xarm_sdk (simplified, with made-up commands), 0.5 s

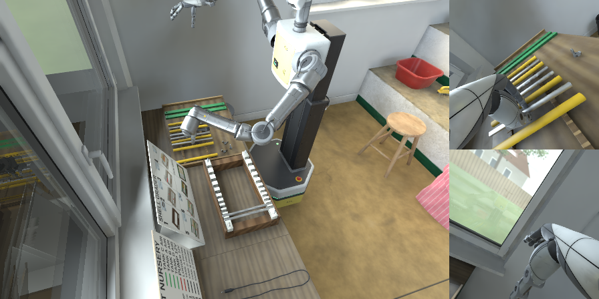R 589 -355 492, 43 0 -90, 89 -15 43, 104, tips 9 -10 133, 25 112 135, 7 113 135, -11 113 131. L 676 137 41, 0 1 -100, 2 100 1, 0, tips 17 -39 134, 18 -62 135, 7 -48 71, -11 -45 63. Base. Camera 810 1207 1101, -20 -66 -73, -96 28 0
right.set_servo_cartesian([589.4, -354.5, 492.3, 154.7, -3.7, 82.3])
right.set_gripper_position(850)
right.move_thumb(8.7, -10.1, 133.0)
right.move_index(24.9, 112.3, 134.9)
right.move_middle(6.5, 112.7, 135.3)
right.move_ring(-11.4, 113.2, 131.3)
left.set_servo_cartesian([675.9, 136.7, 40.6, 179.7, 0.1, 179.1])
left.set_gripper_position(0)
left.move_thumb(16.7, -39.2, 134.2)
left.move_index(17.9, -62.1, 135.3)
left.move_middle(7.0, -47.6, 71.4)
left.move_ring(-11.0, -44.6, 62.8)
base.move(0.0, 0.0, 0.0)

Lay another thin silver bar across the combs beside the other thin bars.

right.set_servo_cartesian([589.3, -354.5, 492.3, 154.7, -3.7, 82.3])
right.move_thumb(8.8, -9.9, 133.1)
right.move_index(24.9, 112.2, 134.9)
right.move_middle(6.5, 112.7, 135.4)
right.move_ring(-11.4, 113.0, 131.4)
left.set_servo_cartesian([659.8, 190.5, 112.4, 176.9, 0.0, 179.1])
left.move_thumb(17.7, -51.0, 130.1)
left.move_index(19.4, -51.2, 131.3)
left.move_middle(7.0, -48.6, 67.7)
left.move_ring(-11.0, -47.0, 60.2)
base.move(0.0, -0.1, 0.0)
